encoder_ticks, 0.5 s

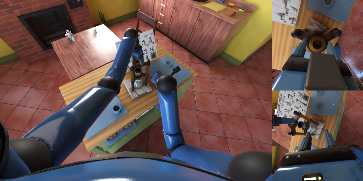R joints -21 9 132 -15 -102 -134, 527 -106 372, 66 -2 -75, -43 -83 -35, 45. L joints -14 55 52 7 -93 -26, 737 22 327, 19 -17 -97, -67 -75 0, 70. Torso joints 784. Base. Head 3 57. Camera 101 4 917, 54 3 -84, 5 -100 0
1810,2149,3555,1876,890,527,45,1887,2670,2638,2128,989,1747,70,784,0,0,2048,2081,2697

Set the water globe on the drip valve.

1808,2150,3554,1874,890,528,45,1931,2653,2793,2141,848,1725,70,784,0,0,2048,2080,2697
